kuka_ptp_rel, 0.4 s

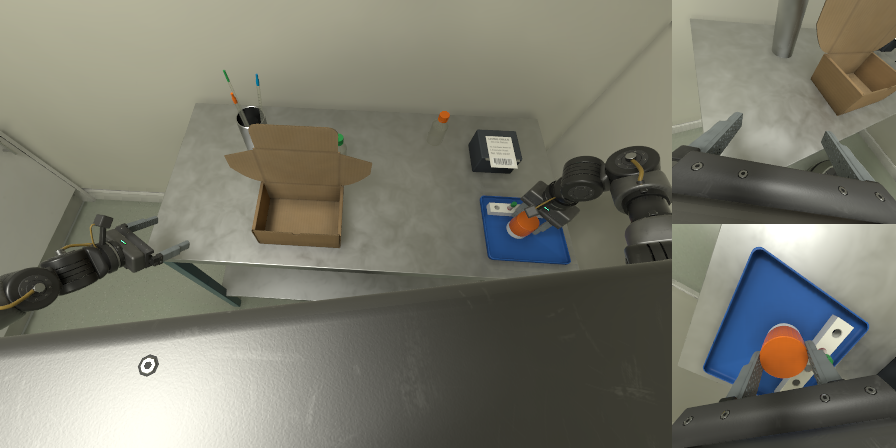R joints 17 43 -1 58 -78 -48 116, 411 -563 58, 0 0 -100, 83 56 0, 57. L joints 15 61 -61 86 -4 13 -130, 466 378 101, 59 -57 -58, -67 -74 5, 110. Torso joints 945. Base. Camera 108 -4 819, 42 -5 -91, -11 -99 0

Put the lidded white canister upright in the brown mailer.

R: PTP_REL {A1 -0.14, A2 0.65, A3 0.09, A4 2.02, A5 -1.55, A6 -0.26, A7 1.11}
R: GRIP(47.5)
L: PTP_REL {A1 -0.19, A2 0.12, A3 0.03, A4 0.02, A5 0.21, A6 0.19, A7 -0.01}
